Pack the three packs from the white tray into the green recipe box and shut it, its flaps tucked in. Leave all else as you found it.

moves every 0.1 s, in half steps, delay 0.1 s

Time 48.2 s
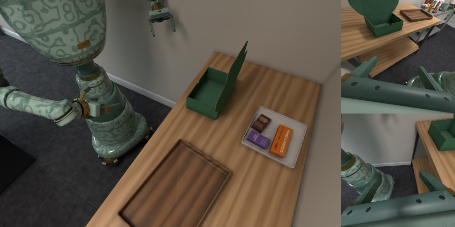C554 R423663381539561569591489459110e334622369 L482660503522558421403505476110e401607557

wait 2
R504502494495500498500
R511508483487498494500e506494493
R515514473477496492500e508490486
R521518460470496488500e509486484
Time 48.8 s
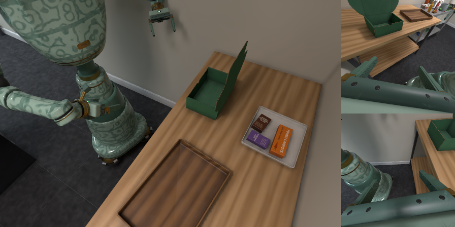C554 R424665379540565565591484461110e335621367 L482660503522558421403505476110e401607557

R527520449462494485500e512482480
R533518431450490483500e514478475
R537516414441486480500e517474472
R542510398431480478500e516470470
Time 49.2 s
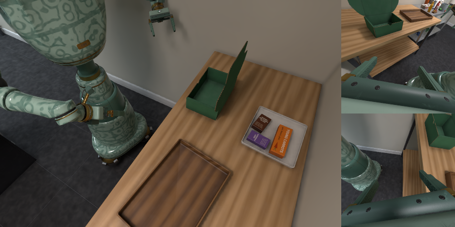C554 R430668368544576548590466473110e337618364 L482660503522558421403505476110e401607557

R545496384421474475500e515464468
R547480372410468473500e515460466
R551460362402460474500e515456466
R552438359394452477500e515452466
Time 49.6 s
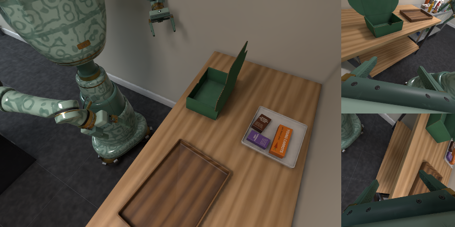C554 R440668344553584509582446518110e341610357 L482660503522558421403505476110e401607557

R553414366385444481500e512448465
R552394376378438485500e511444468
R552378396375432493500e510444470
R547370422371428499500e508440471
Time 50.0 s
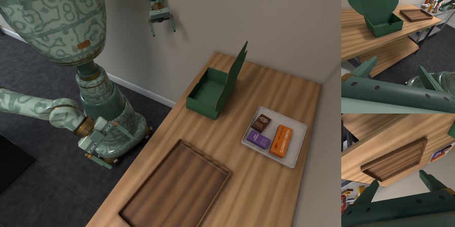C554 R451650315570565469553482583110e345598350 L482660503522558421403505476110e401607557

R539372446369426506500e504438473
R529382469370424512500
R517402489374424517500
R501426502378424524500
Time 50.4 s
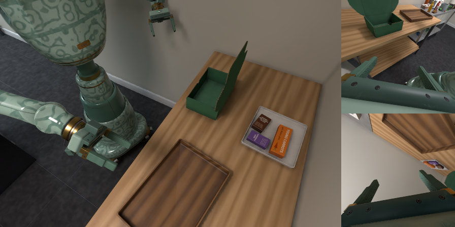C554 R460621302590531469495577563110e346581342 L482660503522558421403505476110e401607557

R484450508383426531500
R468472506391428534500
R452492497399430538500
R435506489409434542500
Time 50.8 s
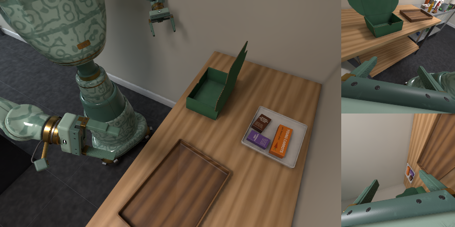C554 R457612303593534490464591481110e345570340 L482660503522558421403505476110e401607557

R423512479422440543500
R414514472433444543500
R411514466442450544500
R412510462451458541500
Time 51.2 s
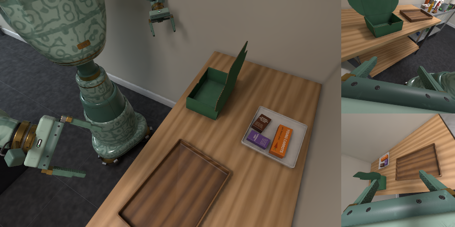C554 R438615298576564503469540414110e341557339 L482660503522558421403505476110e401607557

R414506463463464536500
R422502466470472533500
R435498472477478528500
R451498478485484523500
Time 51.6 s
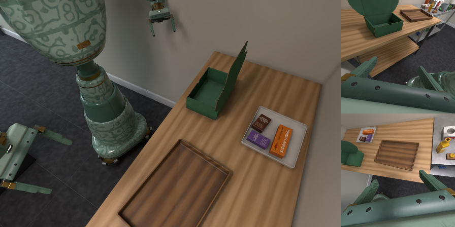C554 R420616290557582499487507401110e338551339 L482660503522558421403505476110e401607557

R469498486491490514500
R484498493495496509500
hold
R501500502500500500500
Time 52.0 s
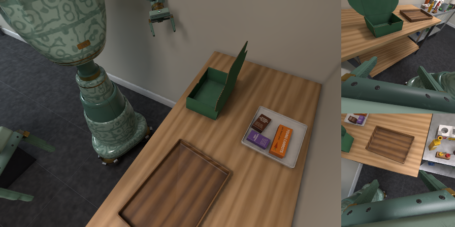C554 R414616287548587496493500400110e338549339 L482660503522558421403505476110e401607557

hold
hold
R500498500
L500500496
L506504487499500496500
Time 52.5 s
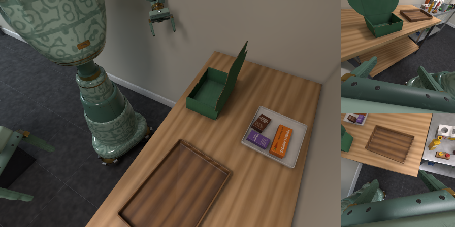C554 R414616288549587497493500400110e338549339 L482660503522558421403505476110e401607557

L512510476500502494500
L516514464499502492500e515520488
L522514451497502488500e518524485
L525516439498502484500e519530477
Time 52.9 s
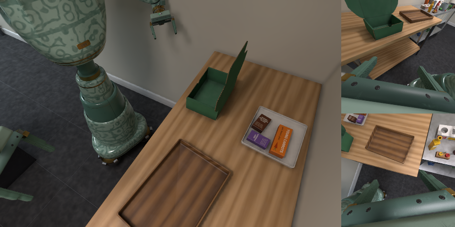C554 R414616288549587497493500400110e338549339 L485662497524556420403510478110e404612554

L529516426498504479500e525536471
L533512414498506477500e530540467
L538506399498506473500e536542460
L541498385498506468500e540542454
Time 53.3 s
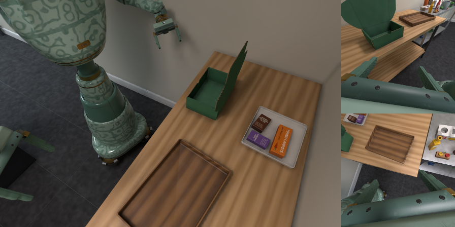C554 R414616288549587497493500400110e338549339 L492666479529549418405525481110e411621546

L540488373496506463500e546542448
L540474362496508457500e550540442
L539454352496508450500e556538435
L536434344495508444500e561534431
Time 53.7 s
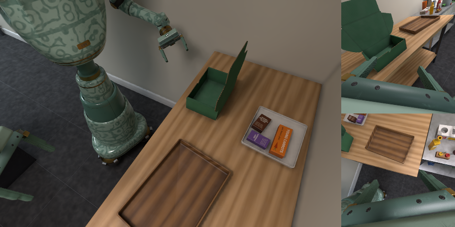C554 R414616288549587497493500400110e338549339 L501662449538537415416552485110e422630533

L527414339493508438500e565528425
L516388337490508431500e569520419
L501364338488508425500e574512415
L484344345485506418500e578502414
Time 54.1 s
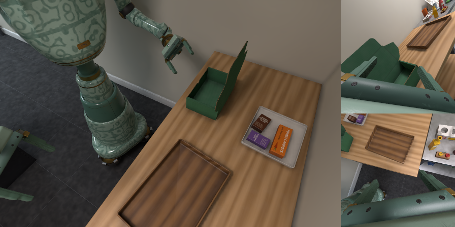C554 R414616288549587497493500400110e338549339 L506645418544515411444582486110e434634520

L465324357482504410500e582490412
L442310374478502401500e585478415
L420306396475500392500e586468419
L408320424475496387500e584458429
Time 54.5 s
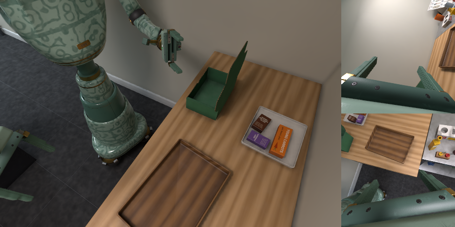C554 R414616288549587497493500400110e338549339 L499608386536474411507597475110e451633500

L397344450474494385500e577452440
L390372470473492388500e570448449
L386404482473492388500e565446457
L384432490471494389500e558442462
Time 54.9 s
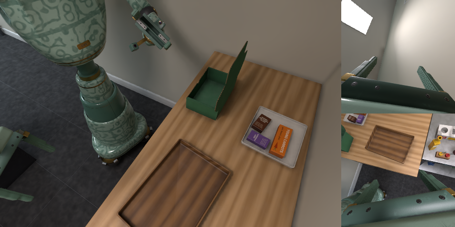C554 R414616288549587497493500400110e338550339 L478573373502440420577552462110e466623486

L384462494472498391500e555440465
L390490498473500392500e551438471
L402516502475502392500e548438475
L418538504477504393500e545434478
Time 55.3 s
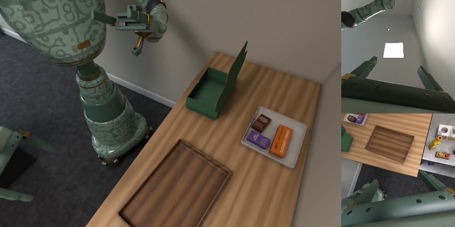C554 R414616288549587497493500400110e338549339 L453564371452443433588470463110e478611478

L436558506479508397500e540434480
L460572507480510398500e537432484
L482582509481512398500e534432489
L506584515482512400500e533432496
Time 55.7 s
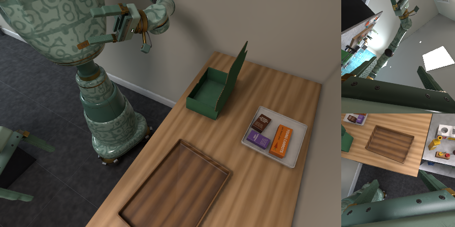C554 R414616288549587497493500400110e338549339 L438576372419485444537412471110e486598474

L527580519484514403500e530432501
L546572523485516407500e527432504
L561562523487518411500e524432506
L573550527488518414500e520440514
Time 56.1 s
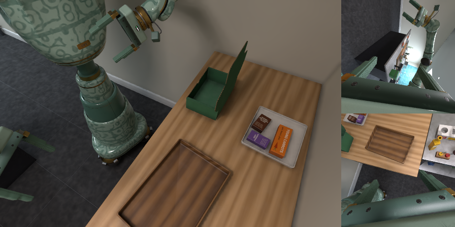C554 R414616288549587497493500400110e338549339 L446595376425545451456411486110e494580474

L580540529490518420500e517444517
L581528531494520425500e515444516
L581516531495520433500e512448515
L576508528498518441500e509458518
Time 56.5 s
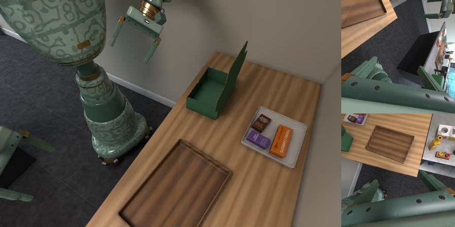C554 R414616288549587497493500400110e338550339 L461603382451575455416446500110e496571477

L568502525499516449500
L561498523500514455500
L551496521501510463500
L539494517502508471500
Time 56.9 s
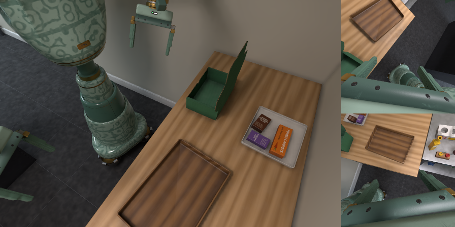C554 R414616288549587497493500400110e338550339 L477604387480589458402483513110e498563482

L529494512503506480500
L518496508502504488500
L506498504500502496500
L501498502
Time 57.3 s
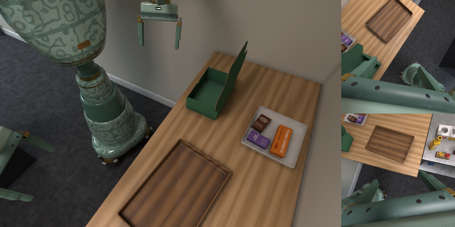C554 R414616288549587497493500400110e338550339 L484603390492591460402499518110e499559483

hold
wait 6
B501499503
B504498508
B506496513
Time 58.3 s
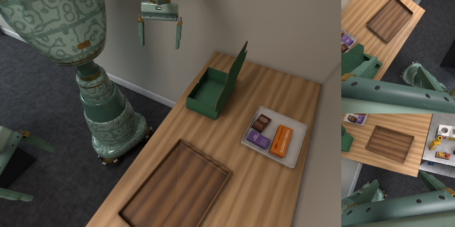C554 R415616288549587497494500400110e339550339 L484603391493591460402500517110e499559484

B508495517
B510494522
B512492527
B515491531
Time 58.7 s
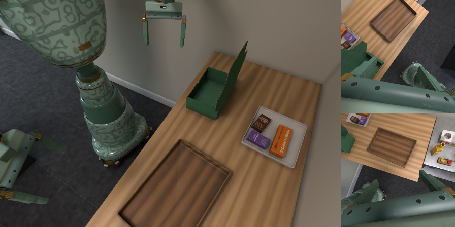C554 R427616286549587500500500400110e349550331 L490603393495591460401500511110e498559488

B517490535
B518489540
R500500500 B520488543
L499498503 B522487546
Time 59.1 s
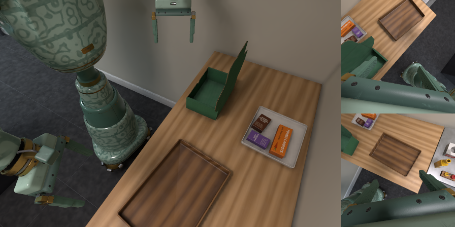C554 R449616284548587506511500401110e367550320 L499603398500591459400500500110e496559493

B523487549
B524486551
B525485553
B526485555
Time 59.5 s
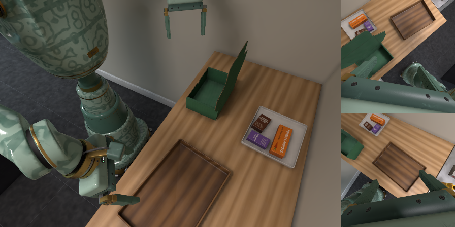C554 R474616286547587512524500403110e386550312 L509603405505591460401500486110e494559499

B527485556
B527485556
B526485556
B526485556
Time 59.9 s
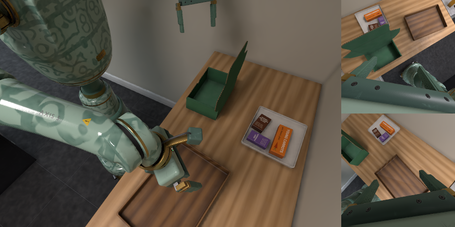C554 R506616293544587520541500409110e415550303 L520603417512591461405500470110e489559506

B526485555
B526485554
B525485552
B524486550
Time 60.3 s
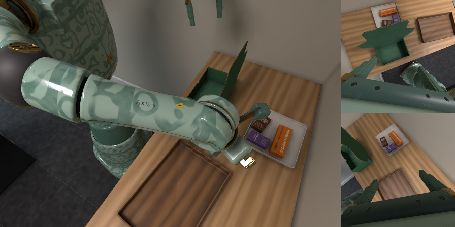C554 R540616307540587528557500418110e452550300 L530603431519591464412500452110e482559514

B523487548
B521488545
B519488542
B518489538
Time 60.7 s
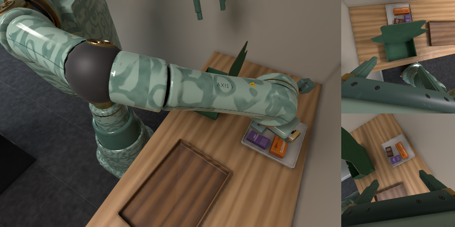C554 R561616320536587533567500426110e471550302 L535603442524591467419500441110e478559517

B516491534
B514492529
B511493525
B509494521
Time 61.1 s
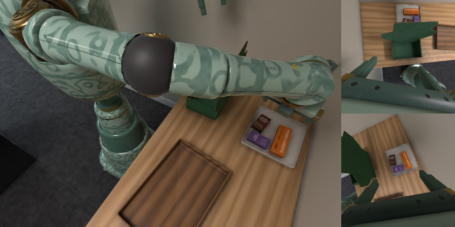C554 R577616333532587536575500434110e489550305 L538603451527591470426500433110e473559520

B507495516
B505497510
B503498505
hold
